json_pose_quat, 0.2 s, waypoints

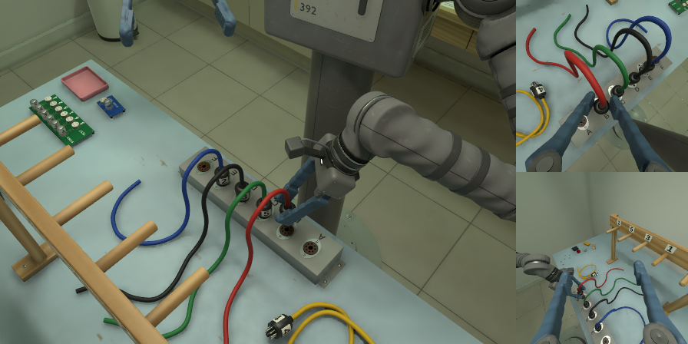R 426 -87 446, 61 64 -48, 76 -65 9, 124. L 401 78 118, 28 -45 -85, -85 -53 0, 30. Camera 815 289 786, -53 -35 -77, -53 85 -1
{"right": {"position": [0.426, -0.087, 0.446], "rotation": [0.176, -0.771, -0.381, -0.479], "gripper": 0.124}, "left": {"position": [0.401, 0.078, 0.118], "rotation": [0.134, 0.842, -0.465, 0.240], "gripper": 0.030}}

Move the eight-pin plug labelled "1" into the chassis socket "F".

{"left": {"position": [0.397, 0.078, 0.142], "gripper": 0.001}}
